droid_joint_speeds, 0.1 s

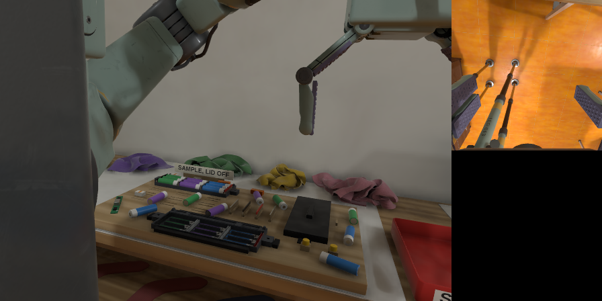R joints -7 114 53 118 50 106 54, 371 -281 278, 0 0 -100, 0 -100 0, 120. Torso joints 618. Base. Camera 66 -214 316, 95 25 -20, 26 -96 5

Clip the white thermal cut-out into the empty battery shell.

[-0.21, -0.05, -0.10, 0.08, -0.04, 0.04, -0.07, 0.33, 0.000, 0.000, 0.000, 0.00]
